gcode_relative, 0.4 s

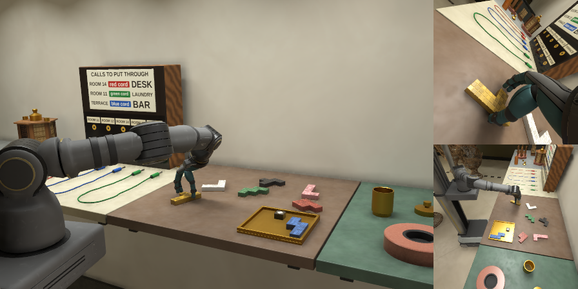R 570 -146 883, 0 0 -100, 53 85 0, 61, tips 13 2 105, 20 76 105, 6 76 105. Base. Camera -571 -601 1302, 93 28 -21, 29 -96 -3

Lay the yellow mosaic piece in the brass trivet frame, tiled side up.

G91 G1 X0.0 Y-0.7 Z-3.2 A0.0 B0.0 C0.0 S53.9
M100 (thumb) 0.1 1.1 0.1
M100 (index) -0.1 -1.1 0.0
M100 (middle) 0.0 -0.7 0.0
